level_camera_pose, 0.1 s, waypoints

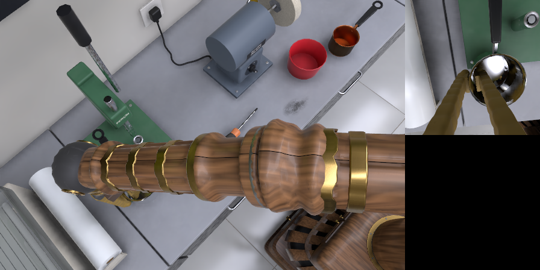R -253 870 142, -1 100 1, 70 0 71, 7. Camera 968, -5 94 34, 100 5 0
R437717285499600501570500571007

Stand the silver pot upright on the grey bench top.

R447718274500600500558500581000
